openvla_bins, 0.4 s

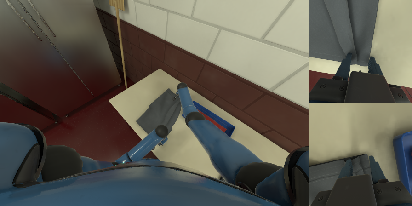R 264 -45 985, 24 33 91, 69 60 -40, 44. L 36 283 778, -3 54 84, 69 62 -38, 44. Base. Camera 1647, 0 -56 -83

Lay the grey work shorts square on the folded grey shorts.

139 132 113 128 128 128 119 140 134 115 124 131 126 120 128 128 128
